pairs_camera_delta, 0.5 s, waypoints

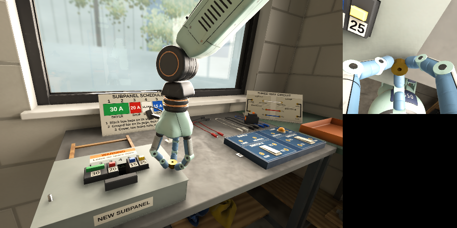R 3 130 419, -5 95 30, 93 -7 36, 20, tips 0 -19 144, 15 9 144, -16 8 144. Base. Camera 330, 5 -95 -30

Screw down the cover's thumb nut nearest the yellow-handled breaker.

position x=+0 y=+0 z=+0 rotation rx=-1.7 ry=+34.4 rz=+10.9 grip=-15 thumb thumb_x=+0 thumb_y=+6 thumb_z=-2 index index_x=-12 index_y=-4 index_z=-5 middle middle_x=+11 middle_y=-5 middle_z=-5
